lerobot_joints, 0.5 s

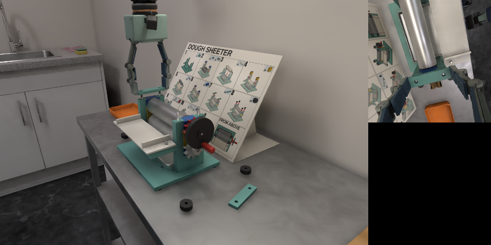R joints -6 35 32 96 -22 55 -45, 477 252 984, 0 0 -100, -100 -1 0, 83. Torso joints 387. Base. Camera 186 -389 1171, 49 78 -40, 84 -54 -2
{"j1.pos": -6.2, "j2.pos": 35.0, "j3.pos": 31.5, "j4.pos": 96.4, "j5.pos": -21.5, "j6.pos": 54.9, "j7.pos": -45.0, "grip.pos": 60, "t1.pos": 387.4, "forward.pos": 0.0, "left.pos": 0.0, "turn_left.pos": 0.0}

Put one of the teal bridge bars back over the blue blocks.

{"j1.pos": -6.7, "j2.pos": 36.3, "j3.pos": 30.8, "j4.pos": 97.1, "j5.pos": -22.4, "j6.pos": 52.9, "j7.pos": -44.4, "grip.pos": 53, "t1.pos": 387.5, "forward.pos": -0.1, "left.pos": 0.1, "turn_left.pos": 0.0}
